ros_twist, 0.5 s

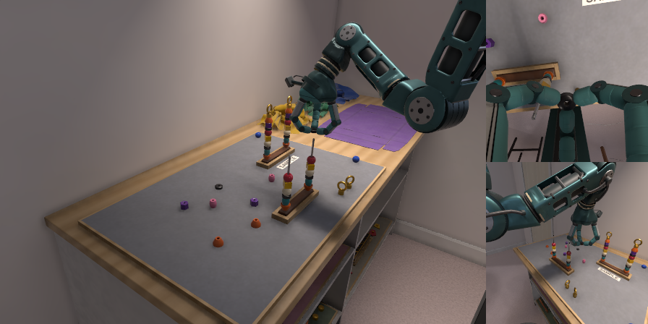R 403 -71 176, 1 -1 -100, -61 -79 0, 18, tips 0 -18 136, 15 9 136, -15 9 136. Base. Camera 52 737 510, 52 -73 -44, -81 -59 2

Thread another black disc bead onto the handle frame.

twist: {linear: {x: -0.040, y: 0.075, z: 0.048}, angular: {x: 0.00, y: -0.01, z: -0.07}}
gripper: {position: 0.003}
thumb: {thumb_x: 0.000, thumb_y: 0.000, thumb_z: 0.000}
index: {index_x: 0.000, index_y: 0.000, index_z: 0.000}
middle: {middle_x: 0.000, middle_y: 0.000, middle_z: 0.000}
cmd_vel: {linear: {x: 0.000, y: 0.000}, angular: {z: 0.000}}
